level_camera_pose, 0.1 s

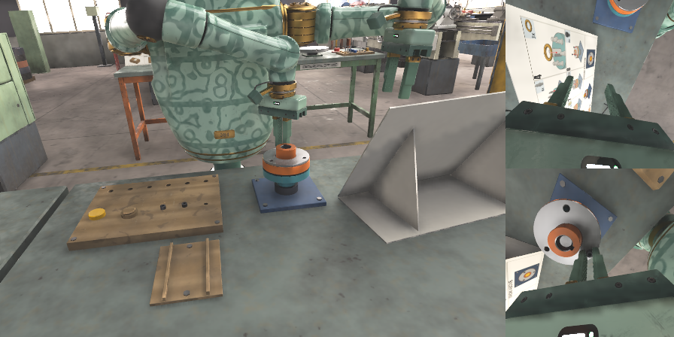R 60 304 791, 0 100 0, -80 0 60, 12. L 299 166 714, -9 100 -2, -12 0 99, 59. Base. Camera 408, -2 43 90, 100 5 0
R515576448500600500420500560012 L575541429491600498488500599059 B500500500

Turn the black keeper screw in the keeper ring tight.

R515576448500600500457500591000
